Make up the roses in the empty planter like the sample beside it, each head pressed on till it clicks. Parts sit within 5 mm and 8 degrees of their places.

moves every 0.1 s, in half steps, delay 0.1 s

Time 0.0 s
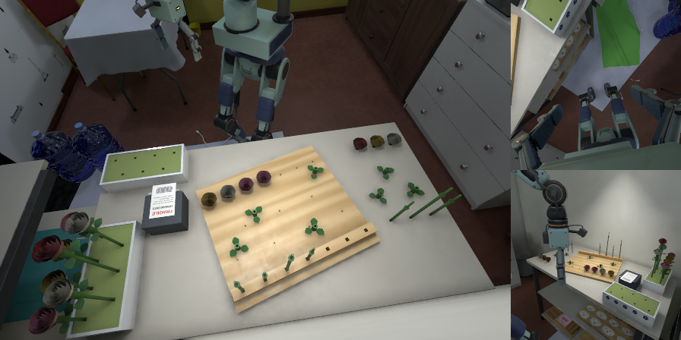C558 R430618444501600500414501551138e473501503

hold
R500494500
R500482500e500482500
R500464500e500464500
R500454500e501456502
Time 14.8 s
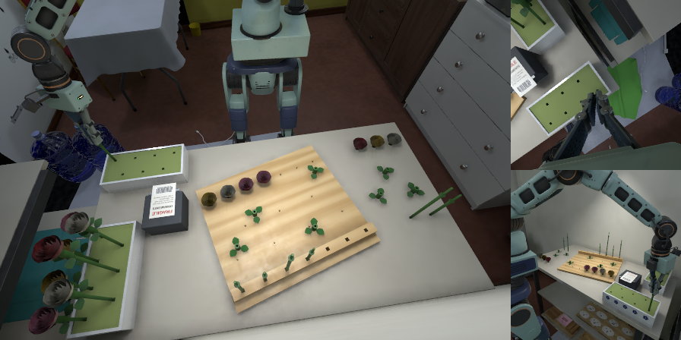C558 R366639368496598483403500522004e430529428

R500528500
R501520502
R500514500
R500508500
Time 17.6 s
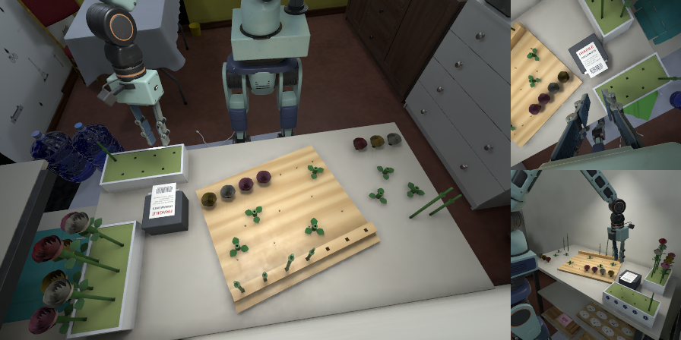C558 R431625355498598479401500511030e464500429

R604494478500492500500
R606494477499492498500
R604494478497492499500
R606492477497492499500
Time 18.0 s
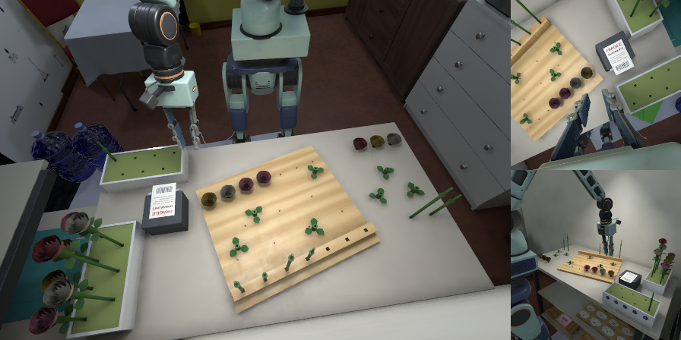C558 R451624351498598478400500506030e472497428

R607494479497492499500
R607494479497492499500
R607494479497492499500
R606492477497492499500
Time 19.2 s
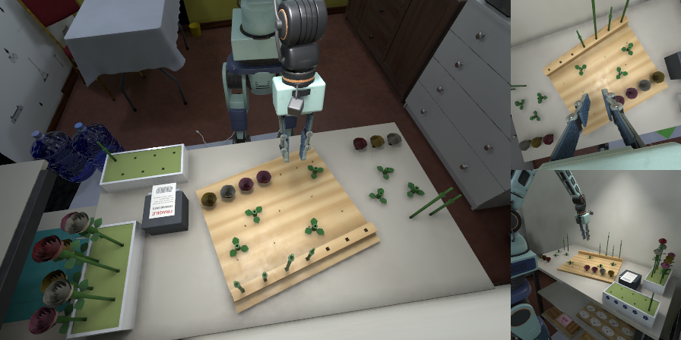C558 R524619337503597474401500487030e502497420

R607494479497492499500e535516480
R606494477497492499500
R604494478497492499500
R605494480497492499500
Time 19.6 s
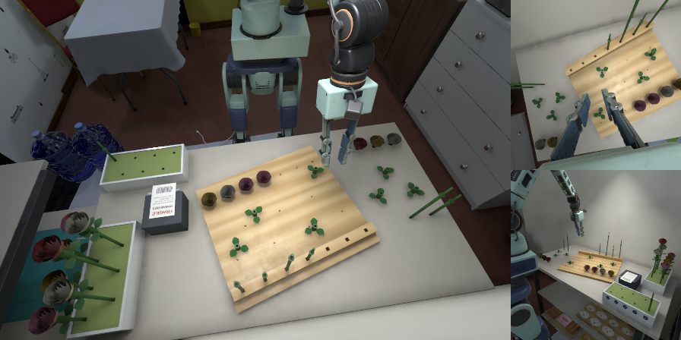C558 R547618332505596473402500481030e511501415

R605494480497492499500
R605496480497492499500
R605496480497492499500
R605496480496492499500
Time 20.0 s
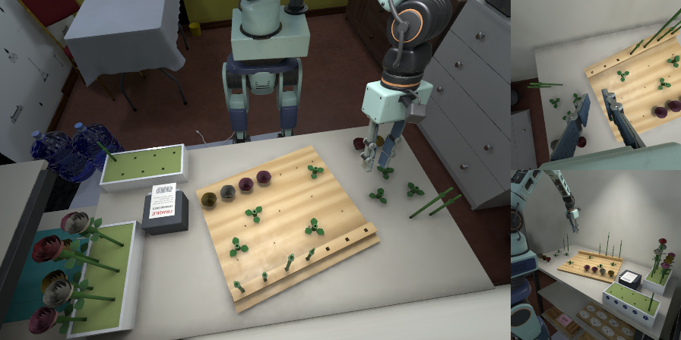C558 R567617328507596473403500476030e519506412

R602496478496494499500
R606498477497494499500
R604500478499494498500
R604504478
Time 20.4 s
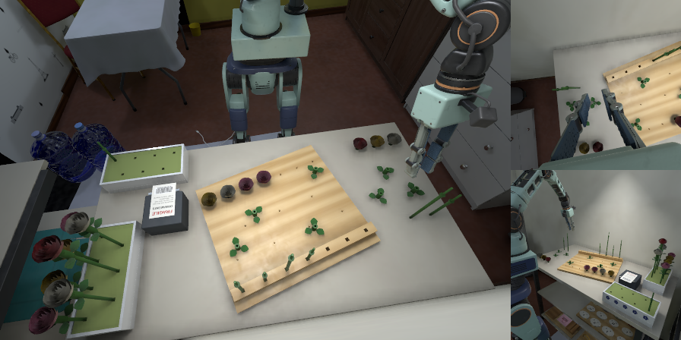C558 R591616324508596472404500471030e531516407

R599510480497498499500
R593520481
R567530486
R535538490
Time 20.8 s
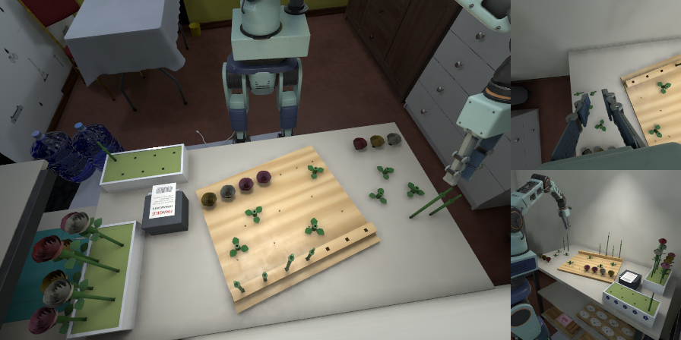C558 R611619320509596472405500470030e545533402

R511530494
hold
R500502500
hold
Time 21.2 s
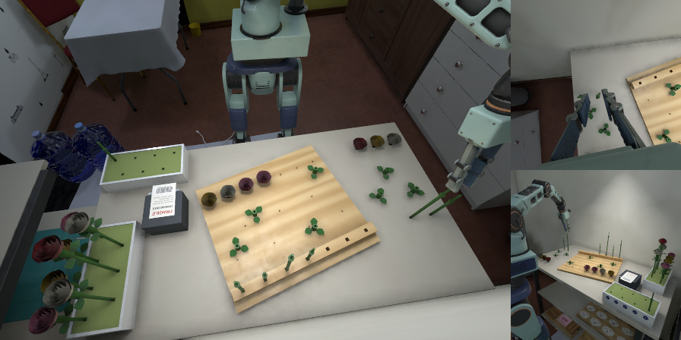C558 R614624319509595471405500470030e549540401

hold
R499526503
R499552504
R499554503
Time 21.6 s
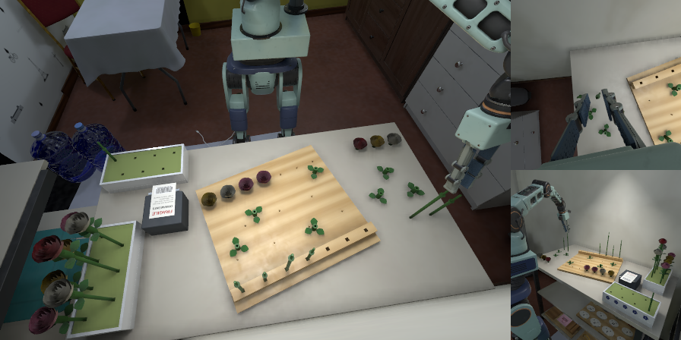C558 R614630319509595471405500470030e549541401

R500536500
R500524500
R500516500
R500506500
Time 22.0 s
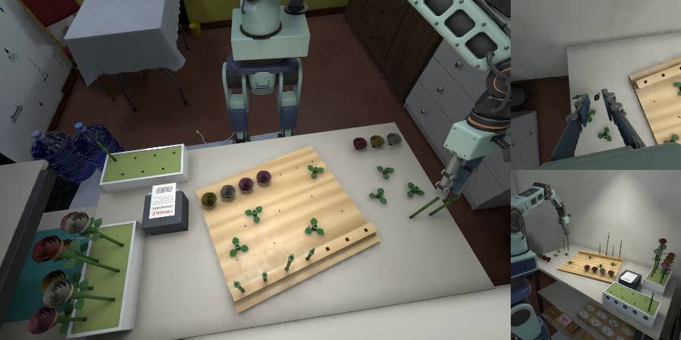C558 R614636319509595471405500470030e550543400

hold
hold
R500500500
R500500500500500500470
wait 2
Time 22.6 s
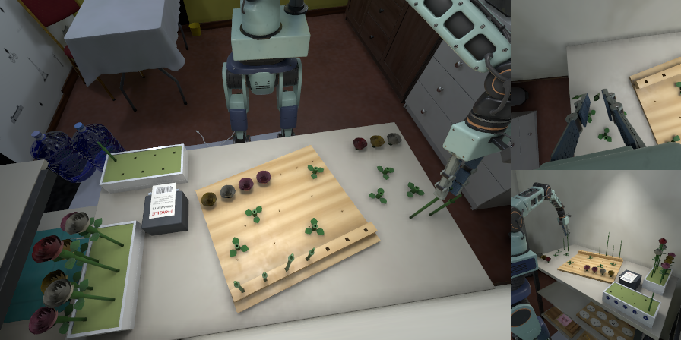C558 R614636319509595471405500470028e550543400

hold
hold
hold
hold
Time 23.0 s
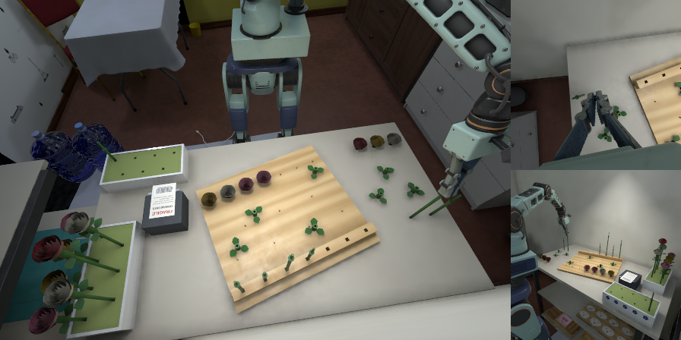C558 R614636319509595471405500470004e550543400

hold
R498496501
R492478503
R484456508
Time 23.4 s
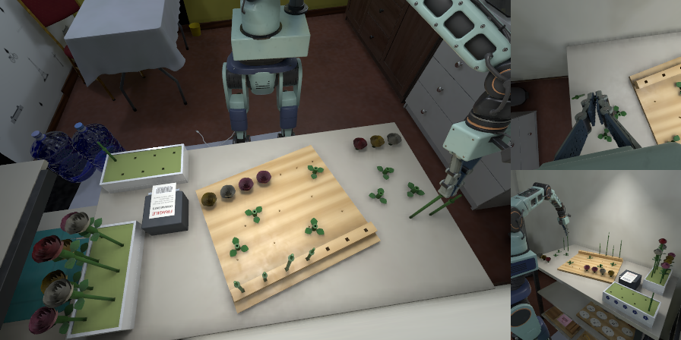C558 R614636320509595471405500470004e549541401

R454452520
R424460532
R404468541500502500500e434402524
R400476542503504501500
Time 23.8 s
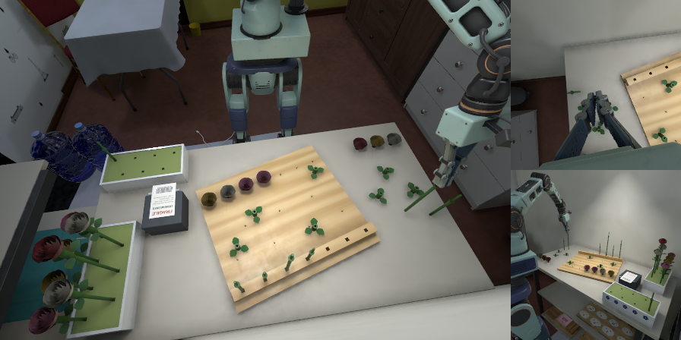C558 R604627323510595470405500470004e543528404

R402484541503504501500
R399488538503504501500
R396488537503506501500
R398490536503506501500
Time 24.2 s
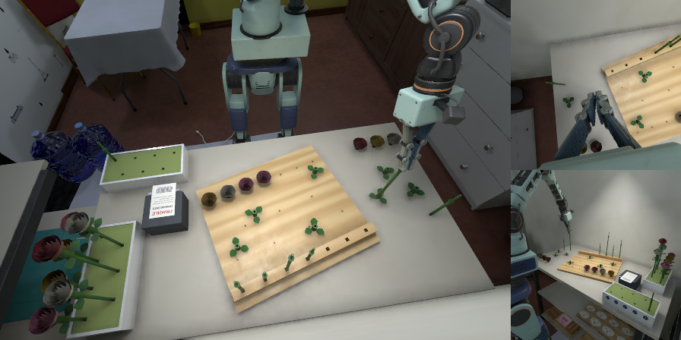C558 R582623332509595470404500473004e529511411

R400490534503506501500
R397490532501506502500
R394490531501506502500
R396490529503508501500
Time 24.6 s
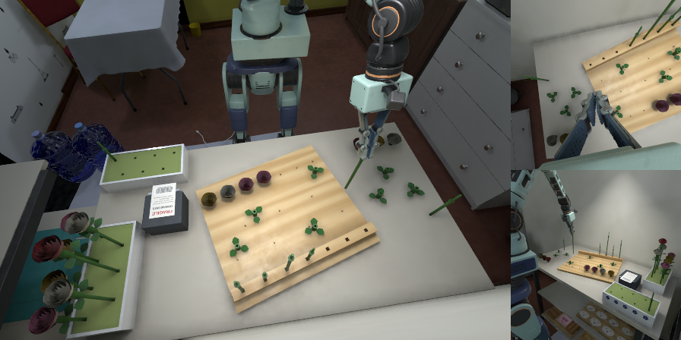C558 R559620340508595469403500477004e517500419

R395490527503508501500
R394490525501506502500
R391490526501506502500
R392488524501508502500
